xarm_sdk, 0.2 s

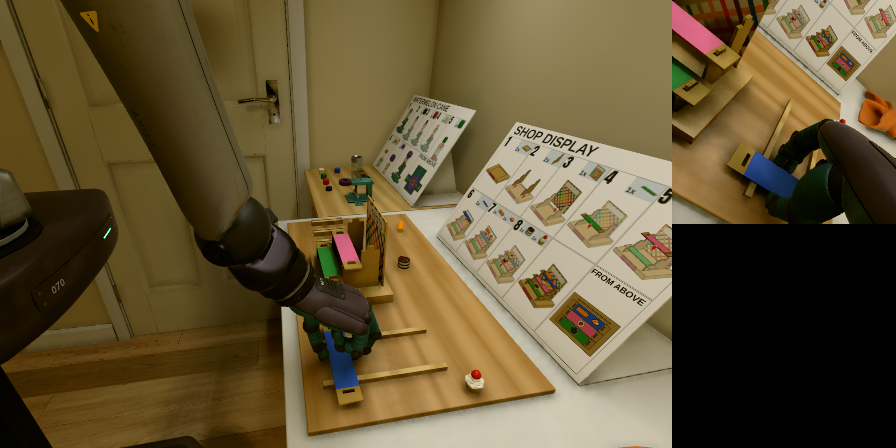R 455 -28 26, 0 0 -100, 100 -1 0, 27, tips 15 26 125, 24 68 125, 7 68 125, -10 40 64, -21 39 58. Base. Camera 388 -365 392, 17 88 -45, 98 -19 0
arm.set_servo_cartesian([454.8, -28.5, 25.5, -179.9, 0.1, 89.4])
arm.set_gripper_position(242)
arm.move_thumb(14.7, 25.9, 124.6)
arm.move_index(23.6, 68.0, 125.3)
arm.move_middle(6.8, 68.5, 124.8)
arm.move_ring(-9.5, 40.3, 63.9)
arm.move_little(-20.9, 39.2, 57.8)
base.move(0.0, 0.0, 0.0)

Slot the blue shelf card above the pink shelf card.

arm.set_gripper_position(109)
arm.move_thumb(14.8, 29.2, 123.9)
arm.move_index(23.3, 66.1, 124.8)
arm.move_middle(6.7, 67.4, 124.4)
arm.move_ring(-9.5, 40.4, 62.4)
arm.move_little(-21.0, 39.2, 56.4)
base.move(-0.1, 0.0, 0.0)
